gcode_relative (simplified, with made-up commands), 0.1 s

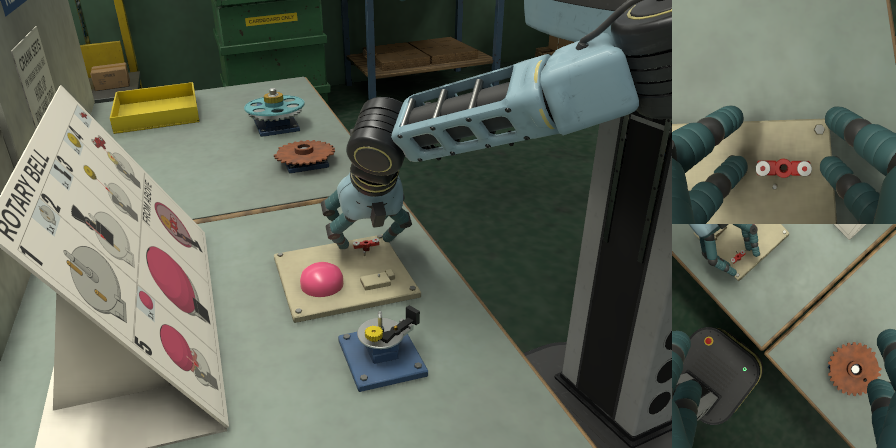R 359 -218 336, 34 27 -90, 62 -79 0, 112, tips 19 -66 131, 19 66 131, -19 66 131, -19 -66 131. L 465 -10 40, -11 -54 -84, -98 20 0, 50, tips 19 33 131, 19 -33 131, -19 -33 131, -19 33 131. Base. Camera 782 702 480, -31 -82 -48, -92 39 -6

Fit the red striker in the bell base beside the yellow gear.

T2 G91 G1 X0.0 Y0.0 Z0.0 A0.0 B0.0 C0.0 S49.3
